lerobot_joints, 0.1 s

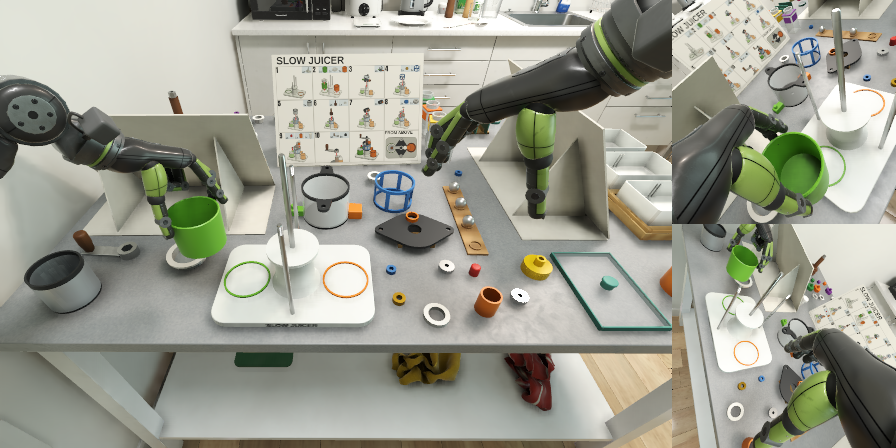R joints 111 56 -72 114 105 -82 18, 400 -154 1134, 0 -1 -100, 69 73 0, 96, tips 15 -12 123, 21 106 124, 4 106 125, -13 107 122, -28 104 102. L joints 78 58 -60 98 95 -72 12, 506 222 1009, -13 -21 -97, -86 52 0, 79, tips 15 3 125, 24 -97 127, 7 -85 125, -10 -43 56, -22 -42 51. Torso joints 359. Base. Head 0 41. Camera 106 1 1335, 75 0 -66, 0 -100 0
{"right_j1.pos": 110.8, "right_j2.pos": 55.6, "right_j3.pos": -71.5, "right_j4.pos": 114.0, "right_j5.pos": 105.3, "right_j6.pos": -81.6, "right_j7.pos": 18.4, "right_grip.pos": 100, "right_thumb_x.pos": 14.9, "right_thumb_y.pos": -12.0, "right_thumb_z.pos": 123.1, "right_index_x.pos": 21.1, "right_index_y.pos": 105.6, "right_index_z.pos": 124.2, "right_middle_x.pos": 4.0, "right_middle_y.pos": 106.3, "right_middle_z.pos": 125.3, "right_ring_x.pos": -12.5, "right_ring_y.pos": 106.7, "right_ring_z.pos": 121.6, "right_little_x.pos": -28.1, "right_little_y.pos": 104.4, "right_little_z.pos": 102.2, "left_j1.pos": 78.4, "left_j2.pos": 58.5, "left_j3.pos": -59.5, "left_j4.pos": 98.3, "left_j5.pos": 94.5, "left_j6.pos": -72.5, "left_j7.pos": 11.6, "left_grip.pos": 82, "left_thumb_x.pos": 15.1, "left_thumb_y.pos": 2.8, "left_thumb_z.pos": 125.3, "left_index_x.pos": 23.7, "left_index_y.pos": -96.9, "left_index_z.pos": 127.0, "left_middle_x.pos": 6.5, "left_middle_y.pos": -85.1, "left_middle_z.pos": 125.4, "left_ring_x.pos": -10.1, "left_ring_y.pos": -42.6, "left_ring_z.pos": 56.0, "left_little_x.pos": -21.8, "left_little_y.pos": -42.1, "left_little_z.pos": 51.3, "t1.pos": 358.7, "forward.pos": 0.0, "left.pos": 0.0, "turn_left.pos": 0.0, "pan.pos": 0.0, "tilt.pos": 41.2}

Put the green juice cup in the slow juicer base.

{"right_j1.pos": 108.6, "right_j2.pos": 56.4, "right_j3.pos": -70.5, "right_j4.pos": 113.8, "right_j5.pos": 108.1, "right_j6.pos": -80.7, "right_j7.pos": 11.2, "right_grip.pos": 100, "right_thumb_x.pos": 14.9, "right_thumb_y.pos": -12.0, "right_thumb_z.pos": 123.1, "right_index_x.pos": 21.1, "right_index_y.pos": 105.6, "right_index_z.pos": 124.3, "right_middle_x.pos": 3.9, "right_middle_y.pos": 106.3, "right_middle_z.pos": 125.3, "right_ring_x.pos": -12.6, "right_ring_y.pos": 106.7, "right_ring_z.pos": 121.6, "right_little_x.pos": -28.2, "right_little_y.pos": 104.3, "right_little_z.pos": 102.2, "left_j1.pos": 79.5, "left_j2.pos": 55.4, "left_j3.pos": -63.7, "left_j4.pos": 102.8, "left_j5.pos": 85.0, "left_j6.pos": -69.1, "left_j7.pos": 27.5, "left_grip.pos": 66, "left_thumb_x.pos": 15.0, "left_thumb_y.pos": -6.0, "left_thumb_z.pos": 126.7, "left_index_x.pos": 23.7, "left_index_y.pos": -97.0, "left_index_z.pos": 127.3, "left_middle_x.pos": 6.5, "left_middle_y.pos": -75.9, "left_middle_z.pos": 124.1, "left_ring_x.pos": -10.5, "left_ring_y.pos": -42.1, "left_ring_z.pos": 56.4, "left_little_x.pos": -21.2, "left_little_y.pos": -41.3, "left_little_z.pos": 52.1, "t1.pos": 361.0, "forward.pos": 0.0, "left.pos": 0.0, "turn_left.pos": 0.0, "pan.pos": 0.0, "tilt.pos": 41.2}
